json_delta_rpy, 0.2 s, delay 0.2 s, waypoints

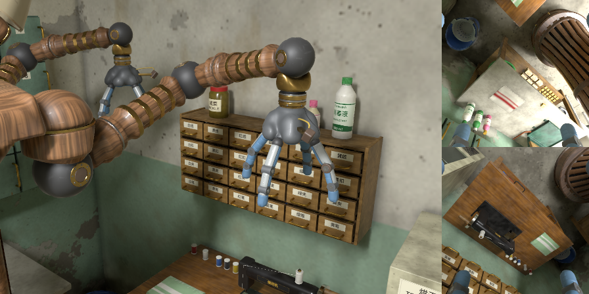R 395 -641 763, 0 0 -100, 0 100 0, 195, tips 0 -110 179, 109 0 179, 0 109 179, -109 0 179. L 578 112 783, 0 0 -100, 0 -100 0, 195, tips 0 110 179, 110 0 179, 0 -110 179, -110 0 179. Camera -389 -1023 1125, 77 56 -31, 59 -81 1

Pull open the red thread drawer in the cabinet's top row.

{"right": {"position": {"x": 0.7, "y": 0.2, "z": -38.3}}, "left": {"position": {"x": -0.2, "y": 0.1, "z": -38.1}}}
